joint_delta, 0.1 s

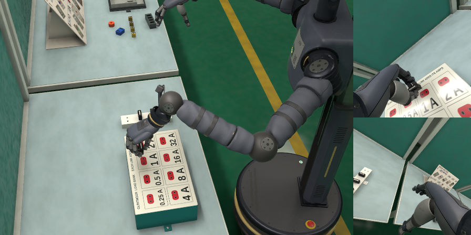R joints 92 30 -64 96 -119 98 -124, 595 -115 296, 0 0 -100, 100 0 0, 96, tips 15 -12 123, 21 106 124, 4 106 125, -13 107 122, -28 104 102. L joints 63 50 -40 78 48 -80 28, 660 428 161, -1 0 -100, -97 -26 1, 10, tips 15 -32 124, 22 -57 125, 4 -57 126, -12 -50 122, -27 -52 109. Torso joints 682. Camera 462 1414 1279, 6 -71 -70, -100 -8 0

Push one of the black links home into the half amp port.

L477545523490532522455490t500493498i500505498m500502499r500500500l500500500
